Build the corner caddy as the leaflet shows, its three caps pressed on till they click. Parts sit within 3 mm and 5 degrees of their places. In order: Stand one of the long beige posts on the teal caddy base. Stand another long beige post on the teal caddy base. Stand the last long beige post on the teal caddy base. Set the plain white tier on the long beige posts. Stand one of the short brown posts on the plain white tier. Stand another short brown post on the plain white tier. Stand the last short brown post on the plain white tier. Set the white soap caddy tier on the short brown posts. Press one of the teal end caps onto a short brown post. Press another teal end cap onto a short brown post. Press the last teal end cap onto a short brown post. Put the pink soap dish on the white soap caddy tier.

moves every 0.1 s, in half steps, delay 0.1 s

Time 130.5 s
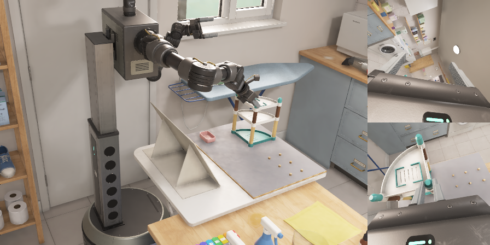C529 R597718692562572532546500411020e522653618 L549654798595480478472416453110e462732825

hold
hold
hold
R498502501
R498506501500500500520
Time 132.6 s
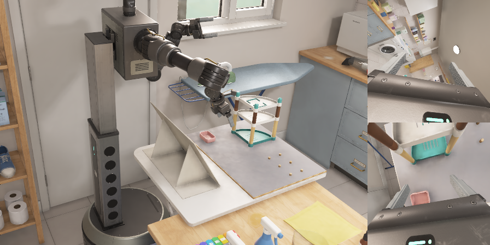C529 R558749700535592519548500412102e538657630 L548653798595480478472416453110e462732824

R419574523490498522500
R425564522491498519500
R438546516492498515500
R455526511495500510500
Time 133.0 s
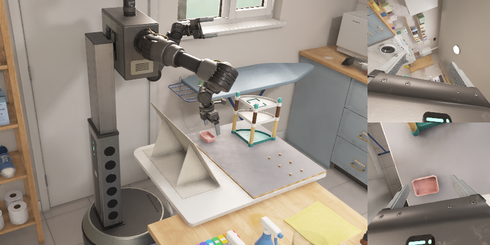C529 R543762704522597512550500413102e548663644 L549654798596480478472416454110e462732825

R475510507497500505500
hold
hold
hold
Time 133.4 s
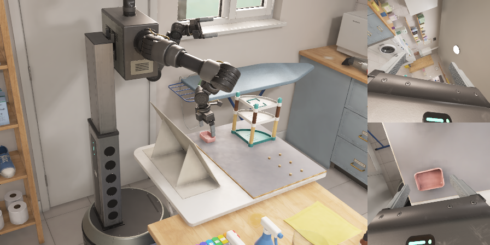C529 R540764705520597511550500413102e550665647 L548654798595480478472416454110e462732825

hold
R502512499
R502526501
R502532501
R504530501
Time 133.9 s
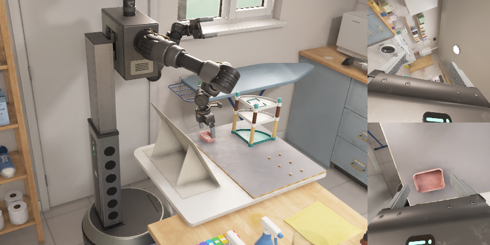C529 R541768705520597511549500413102e549667647 L548654798595480478472416454110e462732825

R502526499
R500520500
R500512500500500500500
R500504500
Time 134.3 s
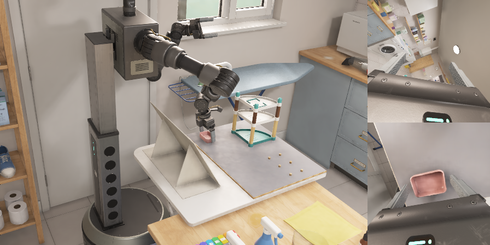C529 R541772705520597511550500413102e549670647 L548654798595480478472416453110e462732825

hold
R499498502500500500460
R500500500500500500460
R500500500500500500460
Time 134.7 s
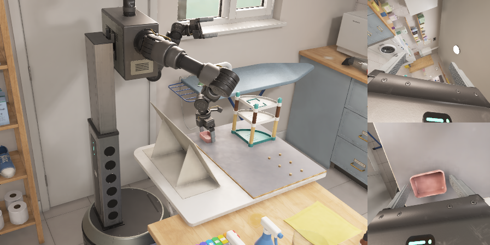C529 R541772705520597511550500413085e549670647 L548654798595480478472416454110e462732825

R500500500500500500460
R500500500500500500490
R500500500500500500490
R500496500500500500490
R498484501
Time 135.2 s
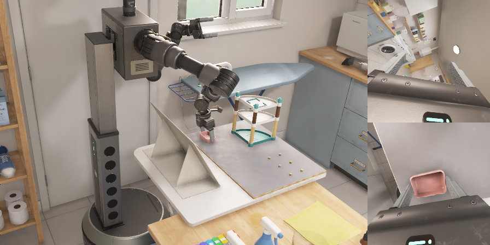C529 R541772705520597511550500413079e549670647 L548654798595480478472416454110e462732825

R500466500
R508444500e507458502
R517424501
R530412504
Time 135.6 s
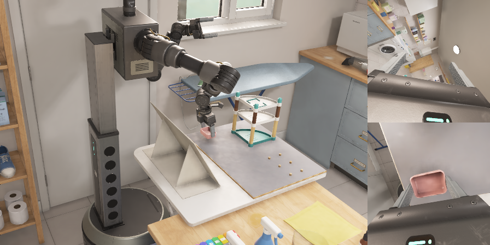C529 R543762705520597512550500413079e550663646 L548653798595480478472416453110e462732825

R539408505
R548408501
R555410495
R560414485
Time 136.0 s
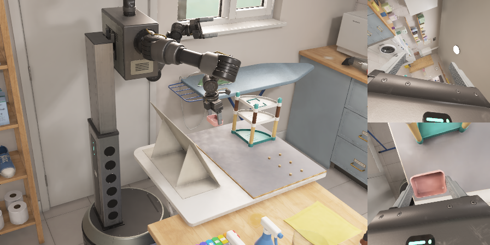C529 R554741705519597511550500413079e548651643 L548654798595480478472416454110e462732825

R564418475
R568426470e469464465
R573432471e477470478
R573434487e493470496
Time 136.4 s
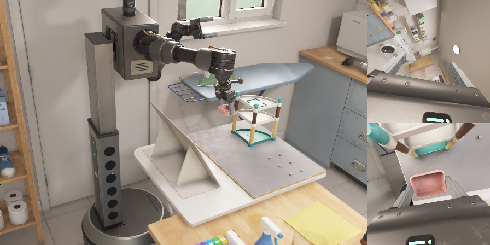C529 R566728700519597511550500413079e542643636 L548654798595480478472416453110e462732825

R574432510e512466519
R572436533e529464544
R570442548e535460555
R570460548
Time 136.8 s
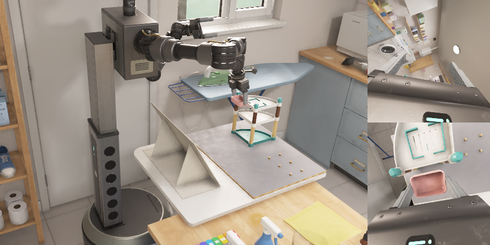C529 R582713707519598511550500413079e546636643 L548654798596480478472416454110e462732824

R569476538
R557492523
R541504511
R520506503
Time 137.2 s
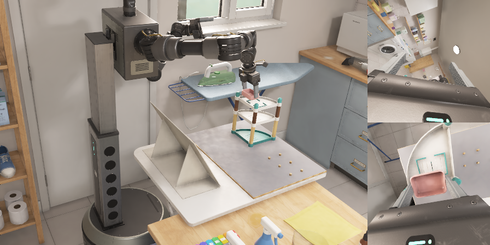C529 R592712711519598511550500413079e551633651 L549654799596480478472416454110e462732825

R506502500
hold
hold
hold
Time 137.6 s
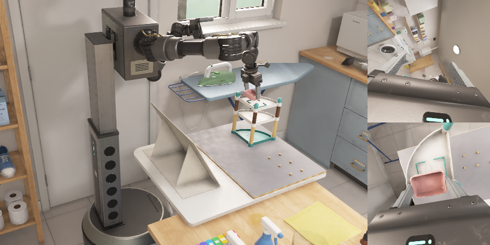C529 R593712711520597511550500413079e552634651 L548653798595480478472416454110e462732825

R517504501
R534508501
R536512502
R528518504
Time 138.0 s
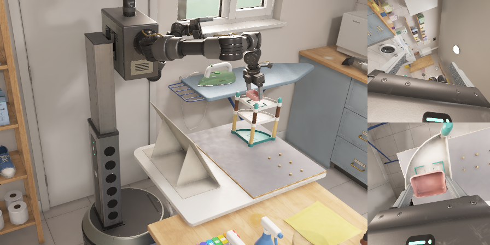C529 R598714711519598511550500413079e553634654 L548654798595480478472416453110e462732825

R515520502
R504522501
R498520501
R498520501
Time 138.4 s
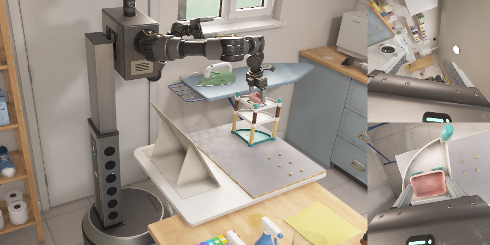C529 R600718712519597511550500413079e554637655 L548654798595480478472416454110e462732825

R500518500
R500516500
hold
hold
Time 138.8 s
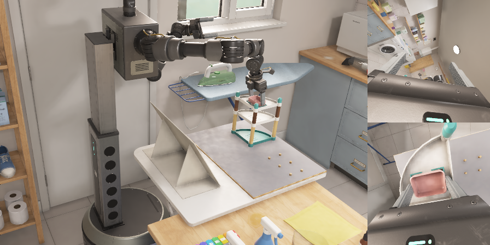C529 R600721712520597511550500413079e554638655 L548653798595480478472416454110e462732825

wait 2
R500502500
R500502500500498500515
hold
R500502500500500500500
hold
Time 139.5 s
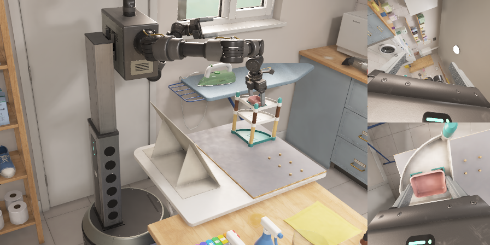C529 R600722712519597511550500413094e554638655 L548654798595480478472416454110e462732825

hold
hold
R496490499
R493472496
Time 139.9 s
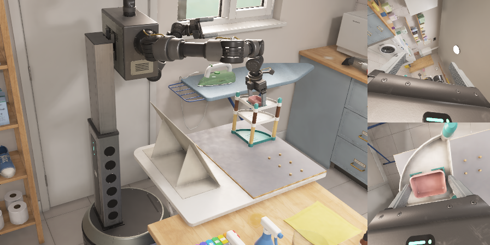C529 R600721712520597511550500413094e554638655 L548654798595480478472416454110e462732825

R480452489
R460434478e473462466
R443424469e462450455
R436422465e457454452
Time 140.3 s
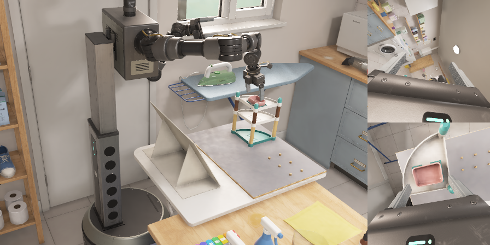C529 R593709708520597511550500413094e549631648 L549654798595480478472416454110e462732825

R443436469e461462459
R458454477e469468472
R478474488e483482484
R493490496
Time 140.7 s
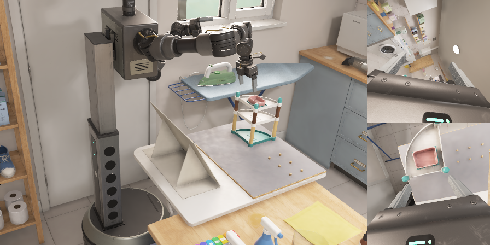C529 R584699703520597511550500413094e543625642 L548653798595480478472416453110e462732825

hold
R500500500
hold
hold
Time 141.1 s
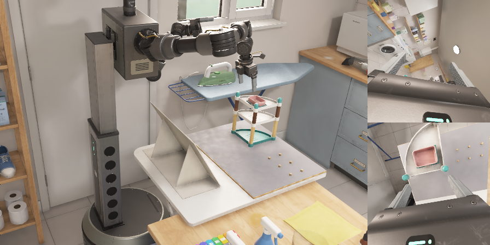C529 R584698702520597511550500413094e543625642 L549654798595480478472416454110e462732824

hold
hold
hold
hold
